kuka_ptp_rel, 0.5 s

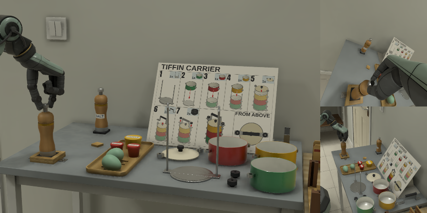R joints 32 -1 133 1 -95 -1, 457 -210 179, 0 0 -100, 86 -51 0, 8, tips 19 36 149, 21 72 150, 8 54 84, -14 51 75. Torso joints 722. Camera -801 -901 489, 94 25 -22, 26 -97 1

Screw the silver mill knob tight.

GRIP(10.0)
SET_thumb({thumb_x -14.0, thumb_y -9.4, thumb_z 1.5})
SET_index({index_x 10.3, index_y 9.9, index_z 1.5})
